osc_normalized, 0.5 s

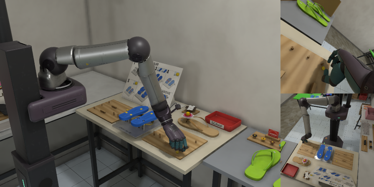R 450 -338 18, 0 0 -100, -9 -100 0, 13, tips 17 27 106, 18 67 108, 7 44 74, -10 40 66, -21 39 59. Base. Camera -463 -1082 800, 63 68 -38, 73 -69 -3

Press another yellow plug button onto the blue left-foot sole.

[-0.001, 0.014, -0.120, 0.000, 0.000, 0.000, 0.72, 0.000, 0.000, 0.000, 0.000, 0.000, 0.000, 0.000, 0.000, 0.000, 0.000, 0.000, 0.000, 0.000, 0.000, 0.000, 0.000, 0.000, 0.000]
